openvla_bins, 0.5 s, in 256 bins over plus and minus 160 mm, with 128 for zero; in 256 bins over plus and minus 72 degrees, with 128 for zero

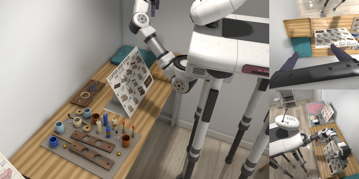R 125 -481 1511, -1 77 64, -28 61 -74, 110. Base. Camera 1126, 1 -77 -64

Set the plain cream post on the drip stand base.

91 193 106 128 113 115 231 128 128 128
